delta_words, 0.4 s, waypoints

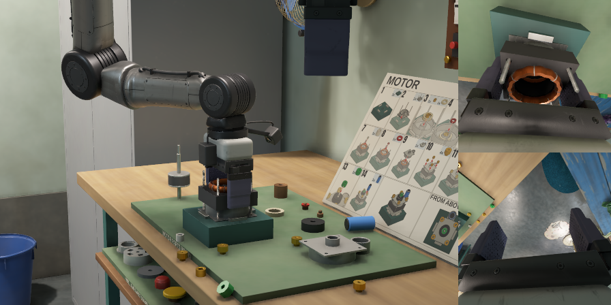R 93 58 708, 0 100 0, -10 0 -99, 94. L -2 335 1217, 0 100 0, 42 0 -91, 78. Base. Camera 418, 0 21 98, 100 0 0

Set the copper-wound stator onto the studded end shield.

R right 0 L down 1 open 10
